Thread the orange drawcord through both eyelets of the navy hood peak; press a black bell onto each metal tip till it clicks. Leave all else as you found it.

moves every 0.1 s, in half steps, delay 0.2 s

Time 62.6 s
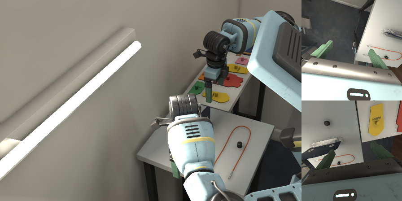C539 R543711519500600500551500586110e608667558 L509705428501600500549500587110e524668355

hold
R501500502 L501500502 B500501500
R505500507 L505500507 B501504500
R509500512 L509500512 B501507500
R512500515 L512502515 B501510500
R515500518 L515500518 B502512500
R516500519 L516500519 B502513500
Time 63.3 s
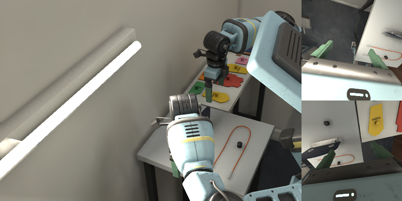C539 R543711519499600500551500586110e609667558 L509705428501600500550500587110e521668354

R514500520 L514500520 B502513500
R514500518 L514500518 B502511500
R512500515 L512500515 B501509500
R509500512 L509500512 B501507500
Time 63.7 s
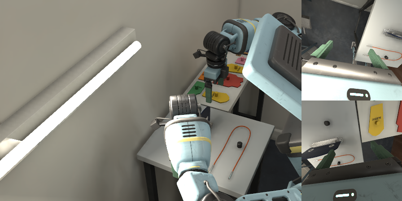C539 R543711519500600500551500586110e609668557 L509705428501600500549500587110e517667353

L507500506
R501500502
hold
hold
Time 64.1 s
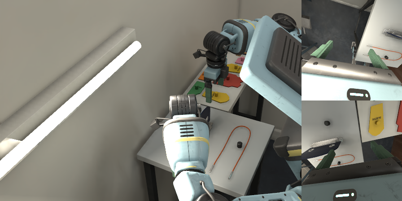C539 R543711519500600500551500586110e609668556 L509706428501600500549500587110e515666353

hold
R497500499498500501460 L501502502500498500460
R488502498485498506460 L510508509500482500460
R477504496471498514460 L520516518500464500460
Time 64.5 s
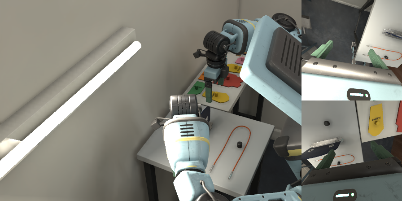C539 R543711519500600500551500586110e609668557 L509705428501600500549500587109e515666353

R467510493454496520460 L529522530500448500460
R463514489443494525460 L535528536500436500467e496486529
R463520489437496527460 L539532538500428500500e490498536
R468522489436494527470 L541532540500426500500e487506537
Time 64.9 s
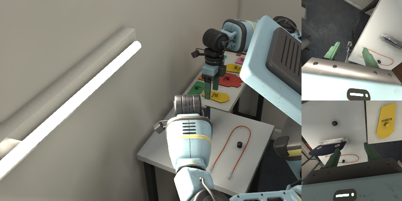C539 R538712518489596474547528584059e614679562 L514709433500600500521500598070e515665358

R471526488434494528500 L541534540502424499500e492498540
R476526488434494528500 L539532540500424500500e496486540
R480526487439496526500 L539532540500424500500
R483524483451498523500 L541532538501426502500
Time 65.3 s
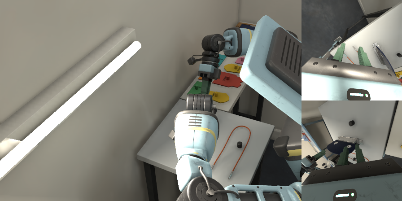C539 R530718515472563428530577556022e620698567 L524717442500600500459500591040e513664367

R491522471465498516500 L540534536503428501500
R497518460481498507500 L535532535502434499500e502486544
R502514461493500503500 L527534526500448500500
R505512468498500501500e502504499 L518536519500464500500
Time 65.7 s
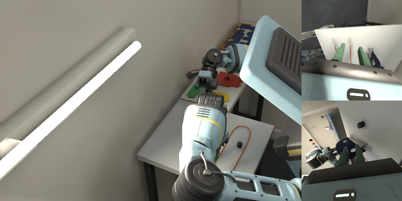C539 R528723509467538414519592534022e622712566 L532725451500600500418500557040e513661377

R503508481e500498500 L510538509502482499500
Re498498501 L503534503502494499500
R499500498 L500520500
L500506500
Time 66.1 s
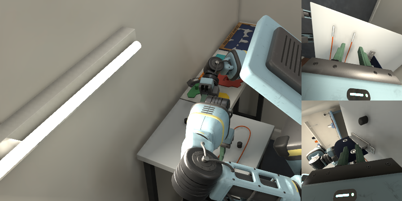C539 R528725505467537413519593533022e622713566 L535732453500600500410500543040e512663381

hold
hold
hold
L497512499500508500482
L497522497500516500500
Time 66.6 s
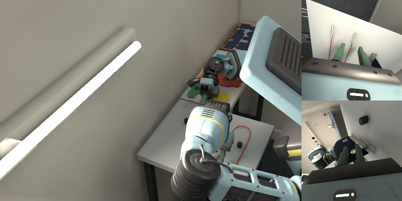C539 R528725505467537413519593533022e622713566 L535733453500600500410500543040e512663381

L499524496500514500500
L499520498
L500518500500502500500
L500516500
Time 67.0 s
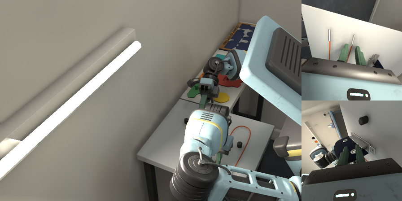C539 R528725505467537413519593533022e622713566 L534737453500600500413500550022e511666381

L500510500
hold
hold
hold
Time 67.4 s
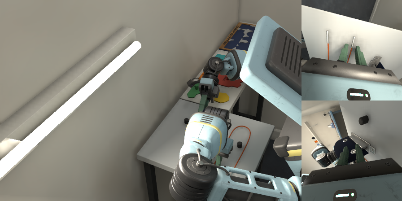C539 R528725505467537413519593533022e622713566 L534740453500600500414500551022e510667382

hold
L500504500500500500478
hold
hold
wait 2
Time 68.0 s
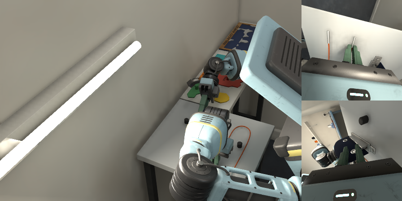C539 R528725505467537413519593533022e622713566 L534740453501600500414500551005e510667382

hold
L498490501501502502500
L500462504501506502500
L503446518503524501500e509476507
L508454538505552502500e506484521
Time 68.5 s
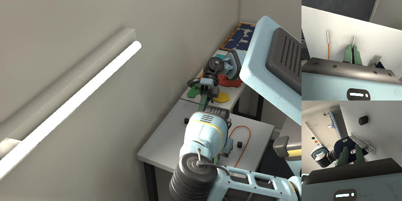C539 R528725505467537413519593533022e622713566 L534734454500600501416499554005e511666381

L511470549507570502500e502498532
L510482554509574501500e499510535
L511484556510576503500e499512535
L513486555510578503500e499512537
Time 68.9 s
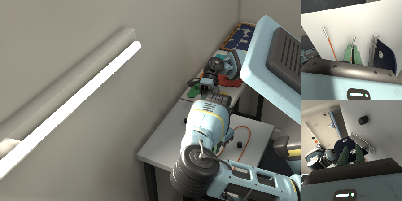C539 R528725505467537413519593533022e622713566 L536729463500600506447495585005e511665387

L512486553510576503500e500516539
L510486554510576503500e501514534
L512488551510576503500
L513486549508572503500
